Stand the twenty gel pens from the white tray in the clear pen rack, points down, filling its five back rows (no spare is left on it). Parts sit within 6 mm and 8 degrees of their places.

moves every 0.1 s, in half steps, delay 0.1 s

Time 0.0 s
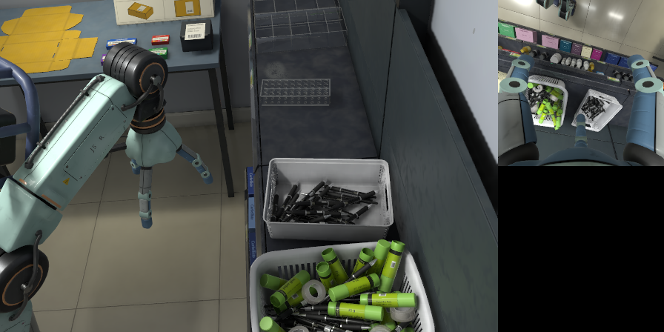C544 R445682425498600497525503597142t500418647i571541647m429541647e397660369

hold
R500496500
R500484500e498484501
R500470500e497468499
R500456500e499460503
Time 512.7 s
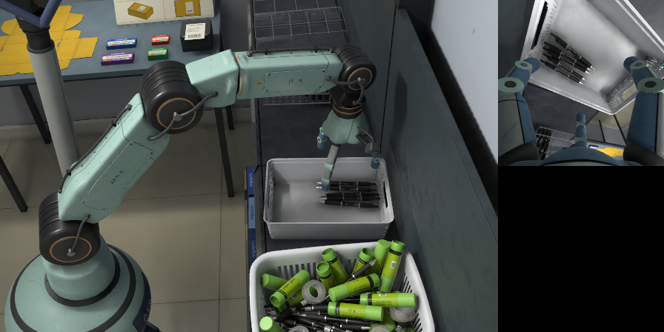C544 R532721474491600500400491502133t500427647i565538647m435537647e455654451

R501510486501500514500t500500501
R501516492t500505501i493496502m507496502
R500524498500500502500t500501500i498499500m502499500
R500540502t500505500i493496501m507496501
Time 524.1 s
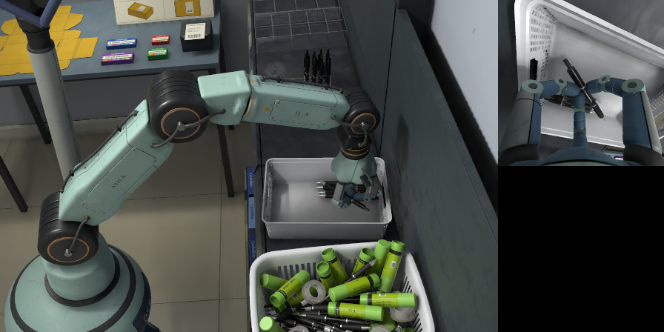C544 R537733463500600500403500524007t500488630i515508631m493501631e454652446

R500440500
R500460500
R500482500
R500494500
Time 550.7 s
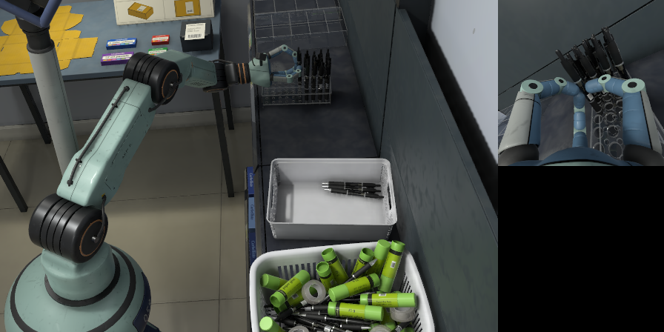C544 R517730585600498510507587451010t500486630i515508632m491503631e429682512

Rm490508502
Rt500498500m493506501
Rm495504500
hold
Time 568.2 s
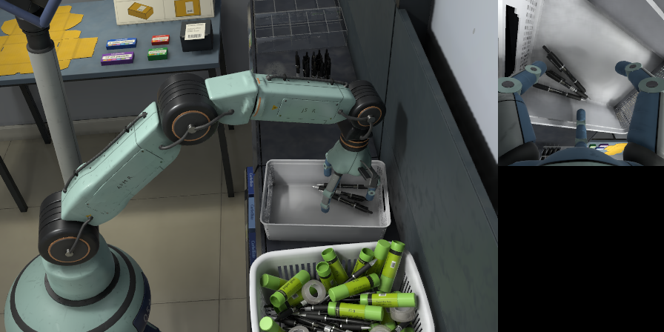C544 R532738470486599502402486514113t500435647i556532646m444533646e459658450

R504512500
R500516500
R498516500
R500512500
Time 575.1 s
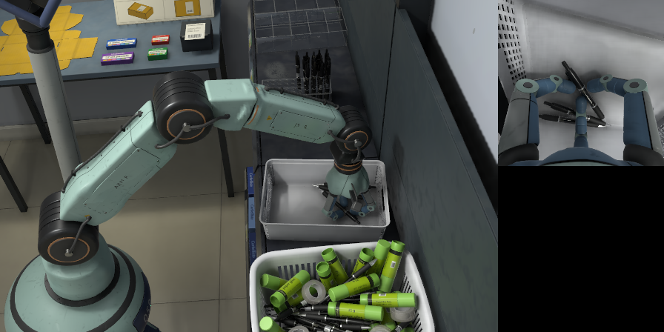C544 R535752466500600500409500542020t500482631i516509633m484510633e457655448

Ri496498500m505497500
Rt500502502i496498500m505497500
Rt500502502i500500499m505498500
Ri500500499m505497499
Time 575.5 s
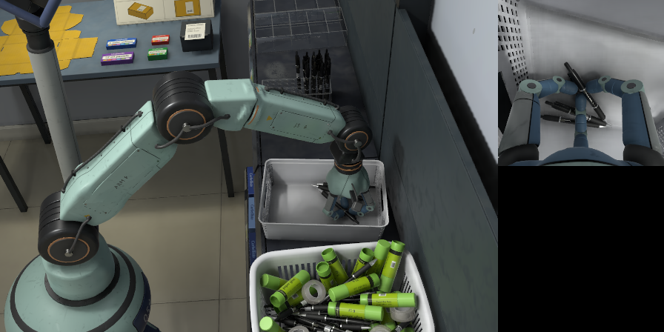C544 R535751466500600500409500542013t500486631i514509633m488506633e457655448

Rt500502501m506497499
Rt500503501
Rm501500499
Rt500503502i500499500
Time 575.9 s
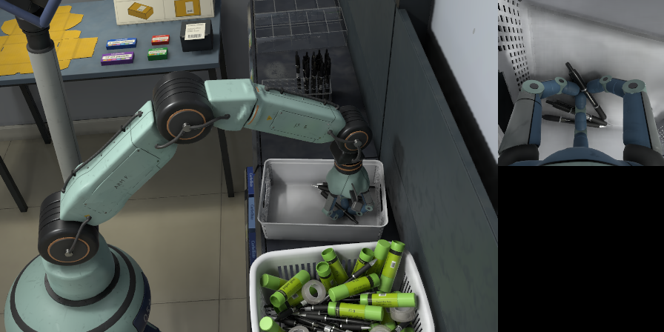C544 R535751466500600500409500542010t500489631i515510633m491505634e457655448

hold
Rt500503501
Rt500503501
hold
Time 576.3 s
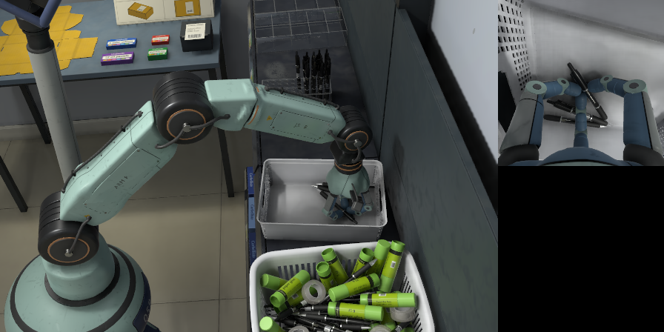C544 R535751466500600500409500542010t500492631i516511634m490506633e457655448

Rt500503501i499498499
Rt500501501
Rt500500499i495496497m504498497
Rt500502498i492494494m507496495
Rt500504497i489492493m510495493
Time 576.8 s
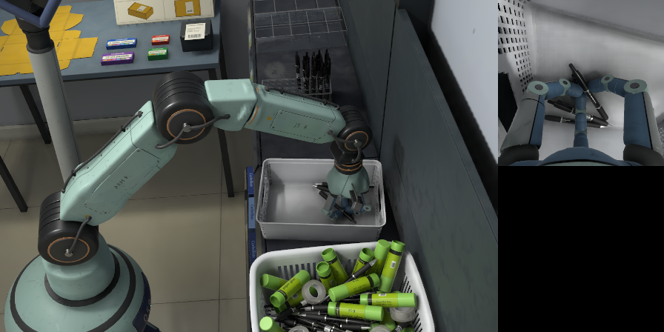C544 R535752466500600500409500542008t500493630i516511633m491504632e457655448

hold
hold
hold
hold
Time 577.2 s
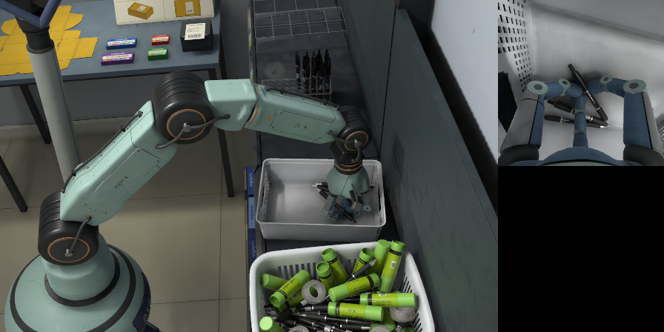C544 R535751466500600500409500542006t500493631i515510632m492503631e457655448

R500500500
R500494500
R500476500
R500456500
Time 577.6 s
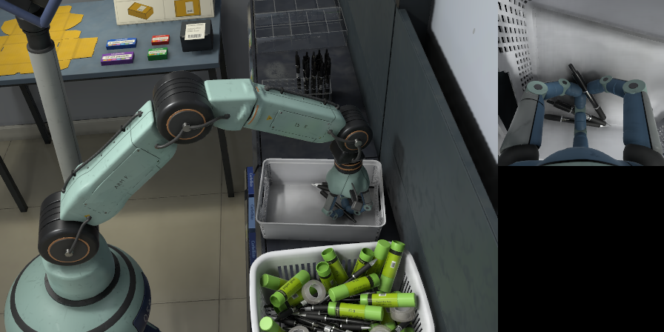C544 R535749466500600500409500542005t500493631i515510632m493503632e456654448

R500436502
R500420502
R500416500
R500422498
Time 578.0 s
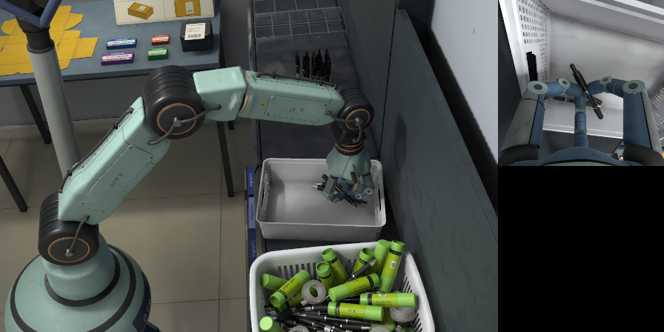C544 R535733466500600500409500542005t500493631i514510632m493503632e452650447

R500440500
R500460500
R500480500
hold
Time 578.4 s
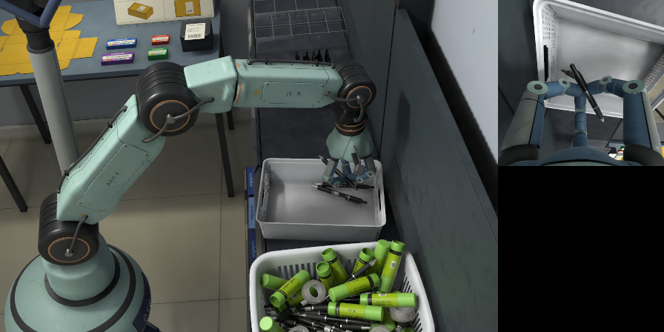C544 R534724466500600500409500542005t500493631i514510632m493503632e451649447

hold
hold
R497498514492496497500
R490494533485492494500
R482488560473488487500
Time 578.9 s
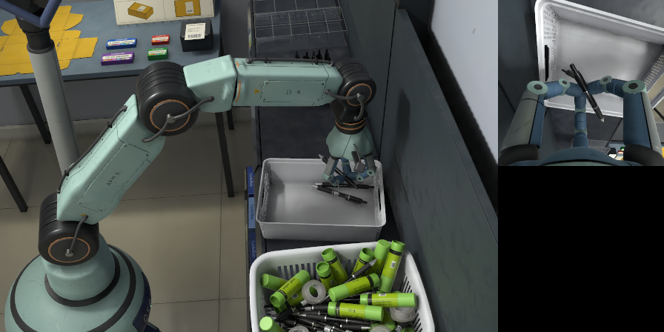C544 R534723468501600496408503540005t500493631i514510632m493503632e450648450

R475484584460482480500
R470478607451476469500
R467474623450470459500
R464476629453466453500
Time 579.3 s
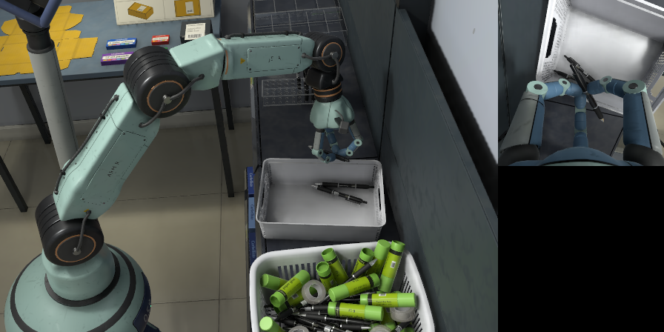C544 R529719487522592468407529521005t500493631i514510632m493503632e441646464

R462478627455464449500
R464482627462460444500
R466486627468456442500
R465492625476452443500
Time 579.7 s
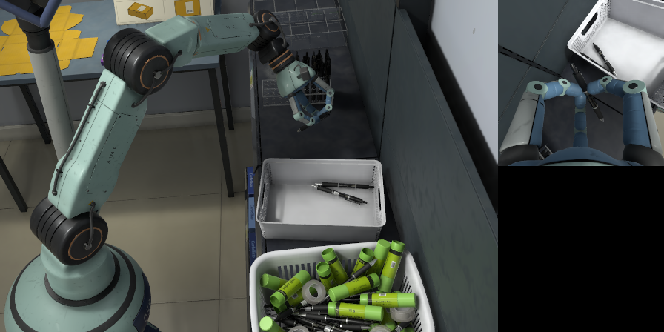C544 R523714514564562455425564482005t500493631i514510632m493503632e431647479

R464494627482448444500
R465498625488444446500
R466502627493442449500
R467508625501440456500
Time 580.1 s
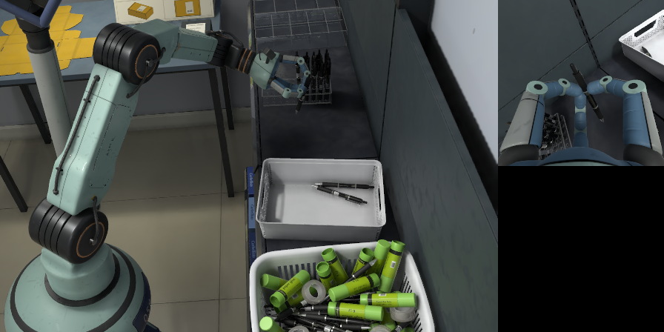C544 R516711542595524481470582452005t500493631i514510632m493503632e425651489

R467512623504438462500
R468514609507444471500i493493495
R472516590508452477500
R481512562506464485500
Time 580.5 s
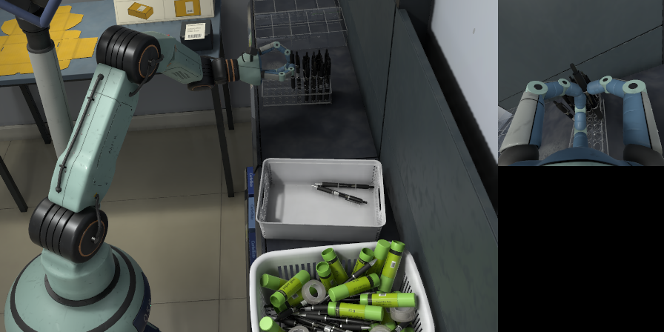C544 R509713569597498522513586451005t500493631i514510632m493503632e426657496

R492508537503476492500
R501502514502488496500
R502500502
R502500498
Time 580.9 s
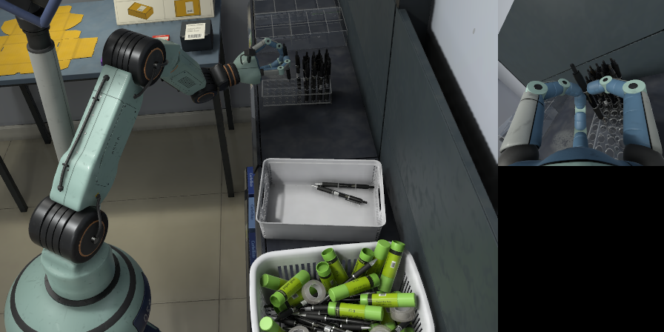C544 R507714577593491537525586456005t500493631i514510632m493503632e427658497

hold
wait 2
R502498498
hold
hold
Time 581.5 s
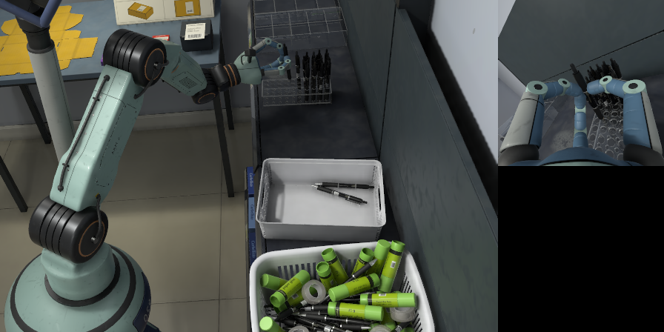C544 R507714577593491537525586456005t500493631i514510632m493503632e427658496

hold
R508500503496500500500
R515502506492500499500
R525504511488498499500
R529508513488498501500
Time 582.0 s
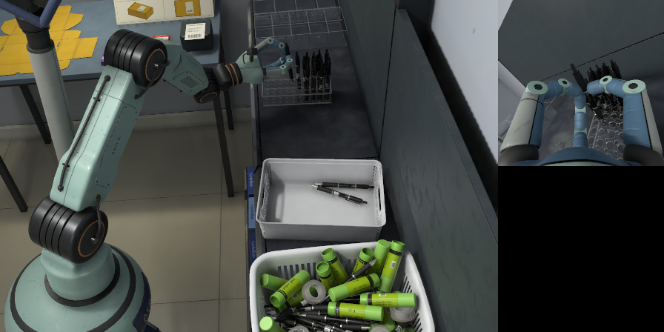C544 R509714578593493537526584453005t500493631i514510632m493503632e428659496

R523516510490498501500
R513524505
R506526503498500500500
R504526502498500502500
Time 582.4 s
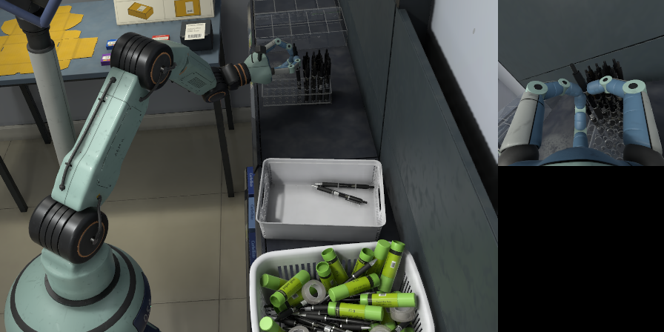C544 R514718579592495538526582448005t500493631i514510632m493503632e430662498

R504524502497500506500
R506518503497500508500
R506516503497500508500
R504516502497500508500
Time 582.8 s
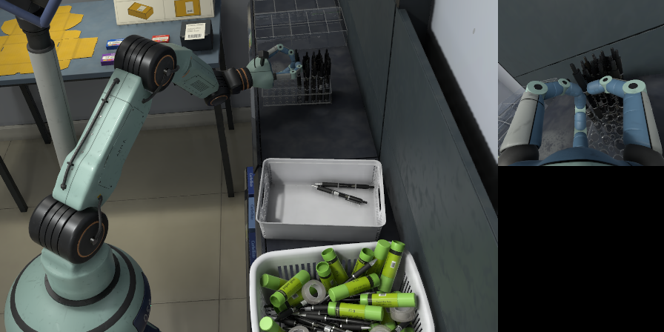C544 R515723580592500538523582447005t500493631i514510632m493503632e431664499

R502514500i493492495
R502510500498500502500
hold
hold
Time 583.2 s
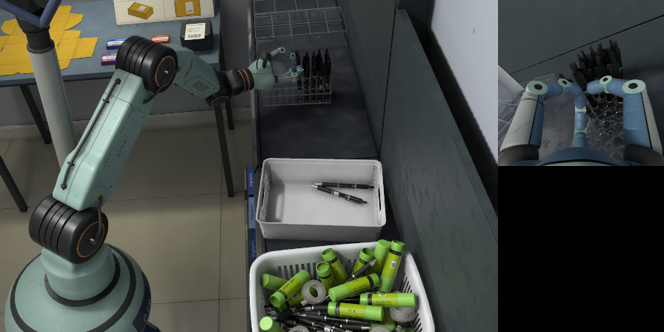C544 R515726580592503538520581445005t500493631i514510632m493503632e432664499

hold
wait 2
R498500500
hold
hold
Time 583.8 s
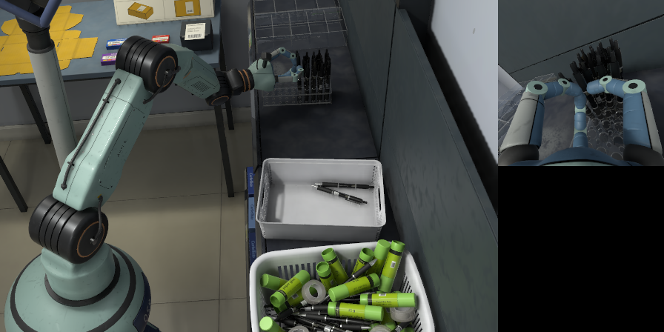C544 R515726580592503538520581445005t500493631i514510632m493503632e431664499

hold
Rt500503498i497496498m504499497
Rt500500499i499500500m501500500
Rt500498500i502501500m498501500
Rt500496500i503502500m496502500
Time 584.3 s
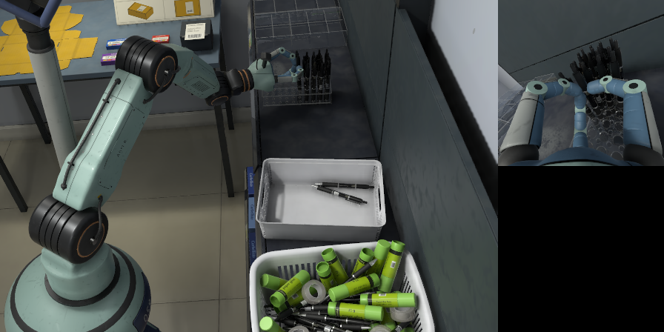C544 R515726580592503538520581445007t500492631i515510632m492503632e431664499

Rt500489502i508504500m491506500
Rt500490501i508503500
Rt500492501i503500501m493505501
Ri497497501
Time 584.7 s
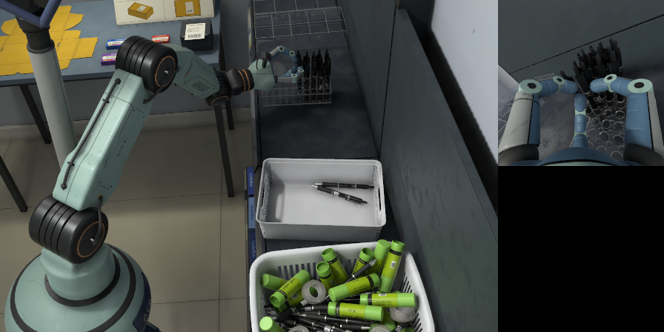C544 R515726580592503538520581445024t500482633i522514632m485507632e431664499

R500500500i495497500m497503500
Rt500499500m498503501
R500500502m498503501
Rm498503501
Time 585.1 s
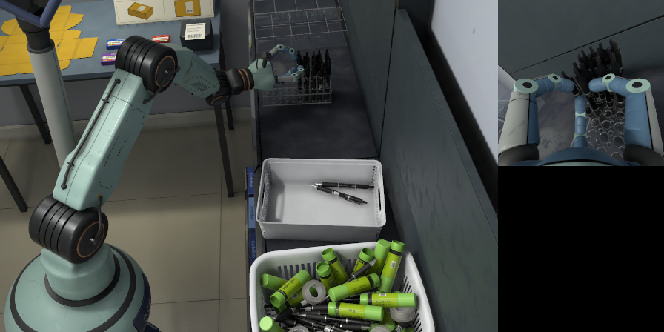C544 R515725580592503538520581445024t500480633i518511632m483510633e431664499

R498500500
Rm498502500
R500500500
hold
R498500500
R494500497
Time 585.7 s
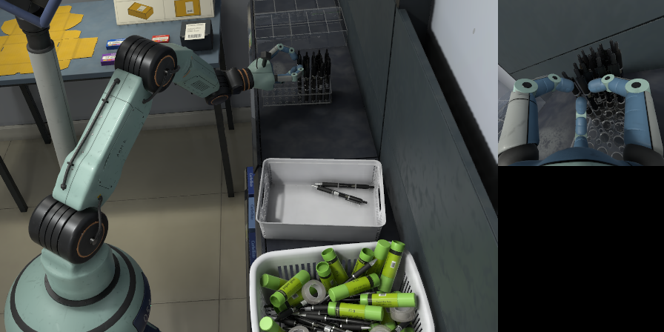C544 R515725580592503538520581445025t500480633i518511632m482511632e431664499

R485498492
R475496485502502502500
R475492469508512505500m499500500
R483488450513524509500m500499500
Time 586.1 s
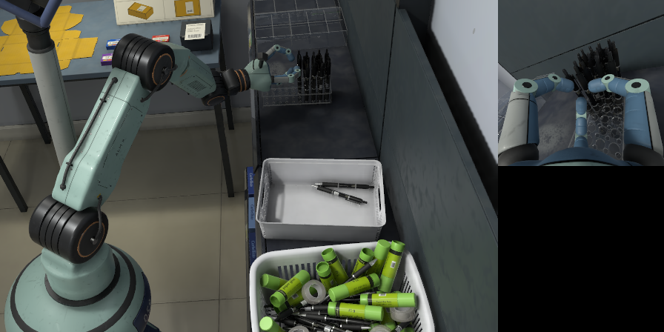C544 R511724578593504537518582446026t500480633i518511632m481512633e429661498

R499486430520538516500m501499500
R515486411528554525500m501499500
R529488400535564530500m501499500
R535490399539568530500
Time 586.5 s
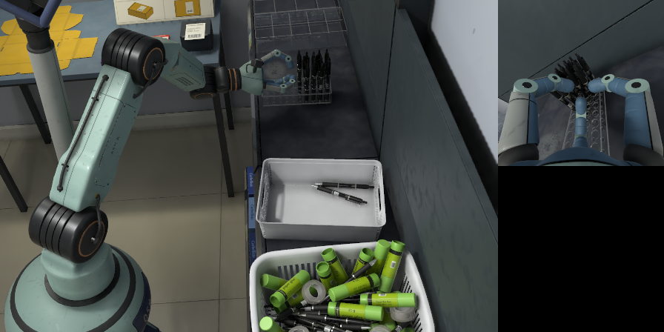C544 R512722560599514508491591460025t500480633i518511632m482511633e426656495

R537492397543572533500
R537492399547572533500
R537492401549572533500
R534492403551570532500
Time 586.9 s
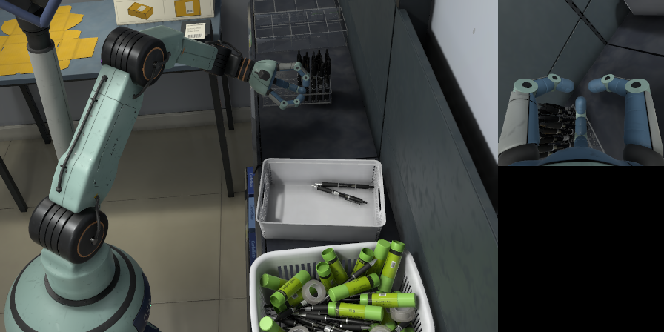C544 R519722537586540468459591505025t500480633i518511632m482510633e430654490

R534492403551570532500
R536492403553570532500
R536494403555568532500
R536494403555566530500
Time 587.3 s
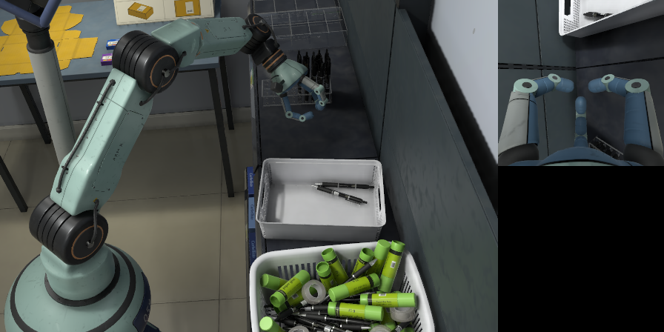C544 R525721516551573455458567561025t500480633i518511632m482510633e439653480

R535494401555564530500
R535494399557564530500
R532494405553558528500
R529492417548550523500
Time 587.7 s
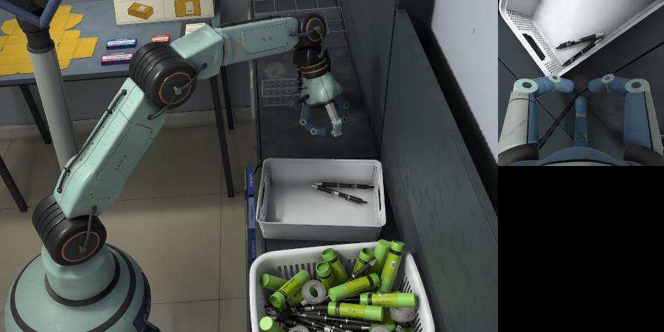C544 R531720495515596475486527595025t500480633i518511632m482510633e449653464

R521494438539538516500
R514494459527526511500
R508496477515514506500
R503500490506506503500
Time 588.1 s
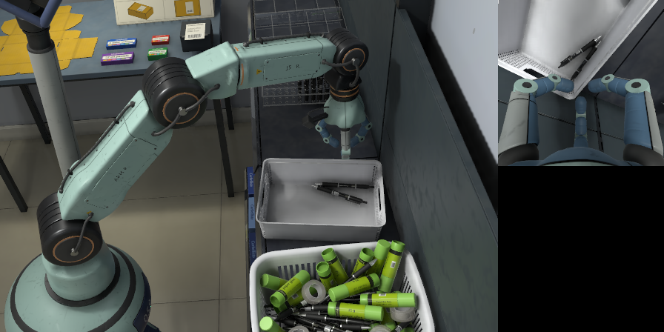C544 R535719484501600499509501600025t500480633i518511632m482510633e453653455

hold
hold
hold
R498506500498500502500t500488501i511506501m490506501
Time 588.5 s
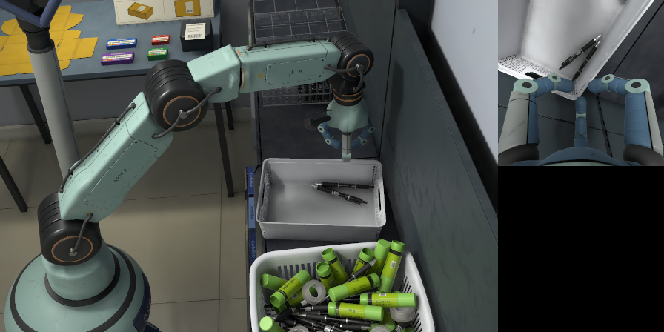C544 R535719483500600500511500599025t500480633i518511632m482510633e453653455

R494512497t500484507i521512514m479512514
R491522493498500504500t500478514
R487528491497500508500t500485512
R485534490497500508500m495503503
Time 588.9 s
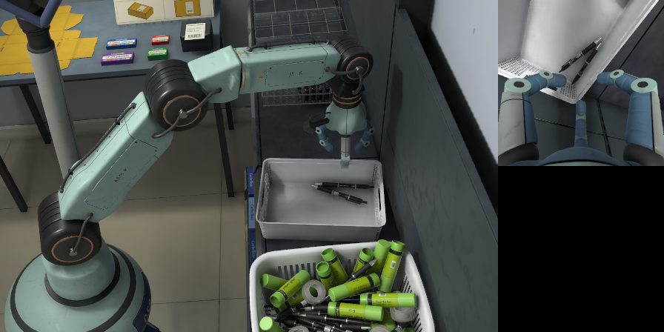C544 R533723482498600499511502599066t500461643i537521645m463521645e454653455

R483536488497500508500
R483536488495498508500
R483538488495498510500t500499499
R483538490497500510500t500499500
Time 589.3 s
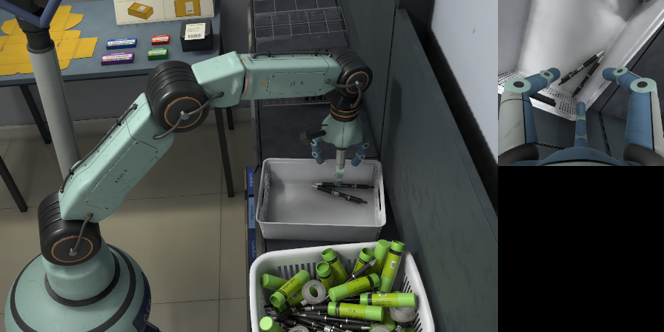C544 R530730480492600496510505599073t500456647i539523646m461522647e454654455

R483538488497500508500
R487534491497500506500
R491532493498500504500
R496530498
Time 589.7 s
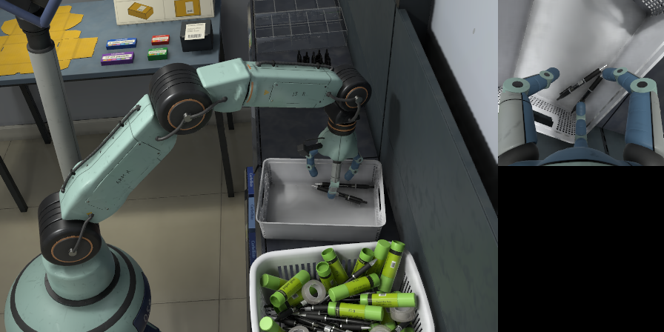C544 R526738478486599494509508599074t500455647i539523646m461522647e456655455

R498526500
R498520500
R500514500
R500512500
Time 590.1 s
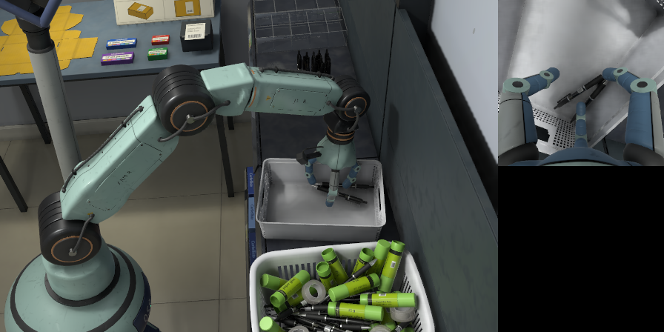C544 R526743478486599493509508599074t500455647i539523646m461522647e456656455

R500512500
R500508500
R500504500
R500502498
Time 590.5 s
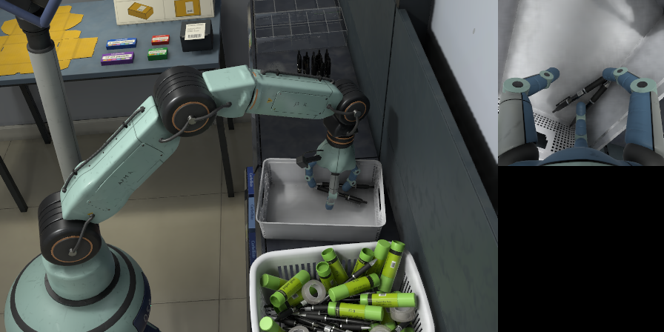C544 R526745478486599493509508599074t500455647i539523646m461522647e457657455

R498500496
R495500489
R492500483
R487500474
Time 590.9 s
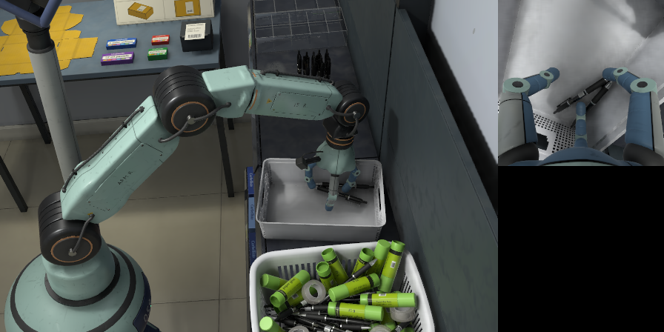C544 R525746476486599493509508599074t500455647i539523646m461522647e456656454

R483498470
R482498466
R484498464
R489494475
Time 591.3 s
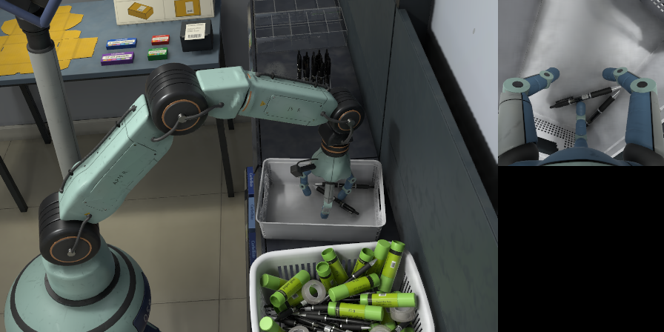C544 R522745469486599494509508599074t500455647i539523646m461522647e453651450

R493488487
R496482496
R500482498
R500488500
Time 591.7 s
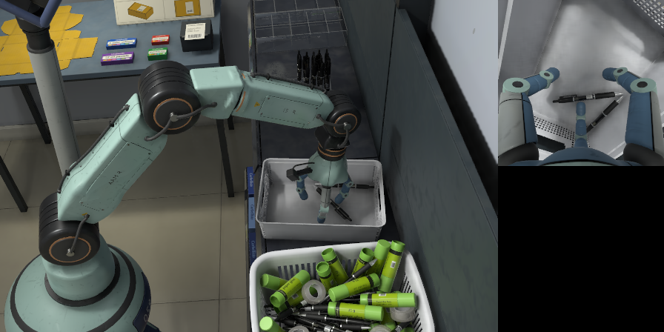C544 R520742467486599494509508599074t500455647i539523646m461522647e451649449

R500496500
hold
hold
R500496500t500507493i489493486m510494487
R500490500t500512489
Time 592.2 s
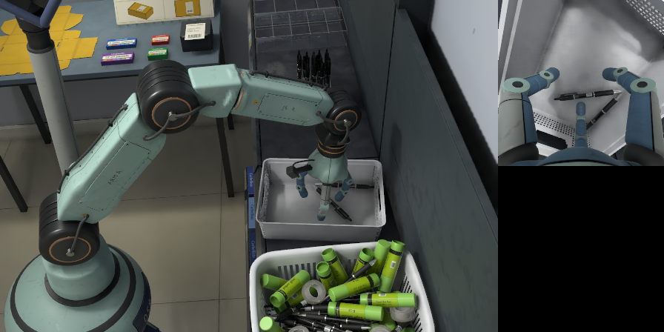C544 R520741467486599493509508599073t500455647i538522646m461522646e451649449

R500476500500498500500t500512487i490494488m510494488
R502464502502494500500t500511492i491495496m509495495
R503456508504480500500t500507496i492495499m510495498
R503450512506462499500i495497500m505497499
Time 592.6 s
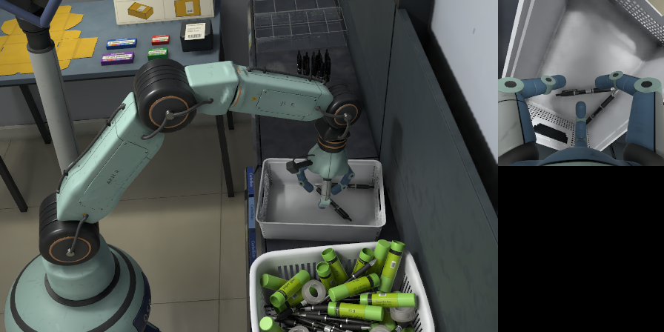C544 R521735467486599494506507600042t500470634i524514633m475514633e449648449

R504452521508438497500t500503499i496498500m505497500
R507456527511420495500t500505499
R507462531513408495500t500499499i496498499m504498499
R507468533513402493500t500501498i494497497m506497497
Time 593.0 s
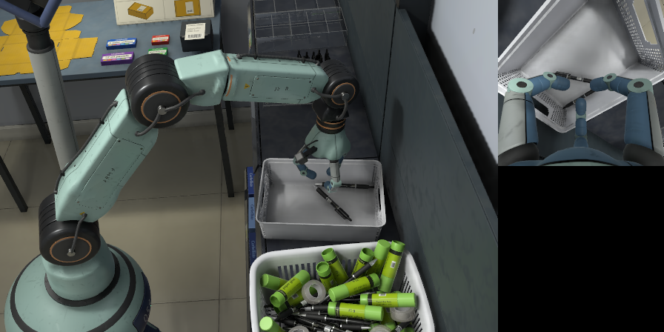C544 R522725472492600496457501590030t500475633i520511633m481511633e445645450

R507474529509410493500t500501500i498499499m502499499
R505480525505426494500t500505499i497498498m504498498
R504484517504446496500t500501501i502501501m498501501
R503490510502466496500t500502501i503502502m497502502
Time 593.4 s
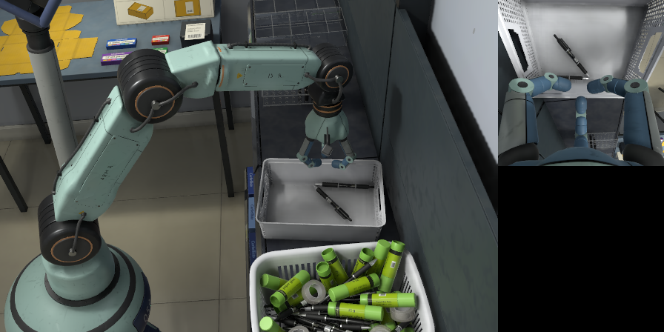C544 R523720478499600499412499548023t500477632i516509631m485509631e443644451

R502496504502484498500m496502502
Ri502501501
R500500500500500500500
hold
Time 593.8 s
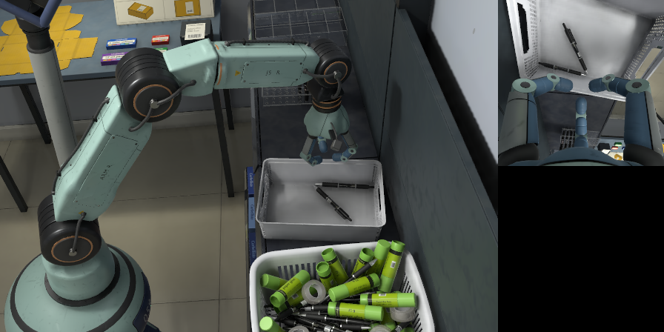C544 R524719479500600500408500538027t500478633i519511633m481511633e443643451

R500502500t500501500i499499500m501500500
R505514494500502500500t500503499i496498498m504498498
R507530489500504500500t500501500i499500500m501500500
R514554479500506500500t500503499i497498498m504498498
